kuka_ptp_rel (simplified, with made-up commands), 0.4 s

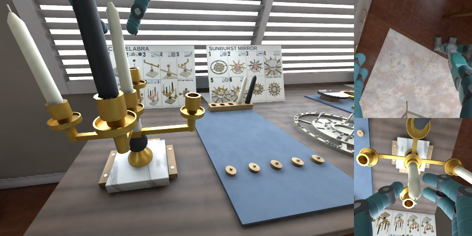R joints 105 57 -67 107 105 -96 0, 427 -108 303, 0 3 -100, 27 96 2, 26, tips 0 -22 145, 12 22 146, -12 21 147. L joints 88 137 -54 120 -55 102 -77, 221 468 396, 0 0 -100, 0 -100 0, 126, tips 0 75 145, 12 -74 147, -12 -74 147. Torso joints 464. Base. Head -34 30. Camera 182 -50 277, 72 -48 -50, -56 -83 0

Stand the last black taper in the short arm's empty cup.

R: PTP_REL {A1 3.43, A2 1.71, A3 2.39, A4 -3.03, A5 3.82, A6 -4.67, A7 0.48}
L: PTP_REL {A1 -0.01, A2 -0.05, A3 0.13, A4 0.06, A5 0.04, A6 0.05, A7 0.15}
